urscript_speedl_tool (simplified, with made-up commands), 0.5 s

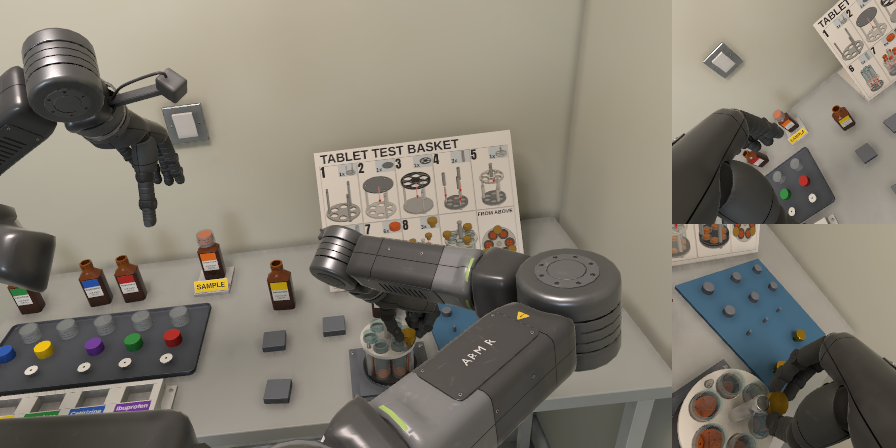R 49 613 660, 0 100 0, 93 0 38, 17, tips 14 31 124, 24 63 125, 6 63 125, -10 41 58, -21 40 53. L -272 314 643, 0 100 0, -2 0 -100, 96, tips 15 12 123, 21 -106 124, 4 -106 125, -13 -107 122, -28 -104 102. Base. Camera 721, -6 51 86, 99 11 0

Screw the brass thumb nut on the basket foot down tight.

right: speedl(in_tool([-0.001, 0.000, -0.001, 0.00, 0.00, 0.27]), a=5)
right: rq_move(248)
right: set_thumb([0.000, -0.013, 0.004])
right: set_index([0.001, 0.008, 0.002])
right: set_middle([0.000, 0.006, 0.003])
right: set_ring([-0.002, 0.003, -0.003])
right: set_little([-0.001, 0.002, -0.002])
left: speedl(in_tool([0.001, 0.001, 0.000, 0.00, 0.00, 0.00]), a=5)
left: rq_move(0)
left: set_thumb([0.000, 0.000, 0.000])
left: set_index([0.000, 0.000, 0.000])
left: set_middle([0.000, 0.000, 0.000])
left: set_ring([0.000, 0.000, 0.000])
left: set_little([0.000, 0.000, 0.000])
set_base([0.000, 0.000, 0.000])
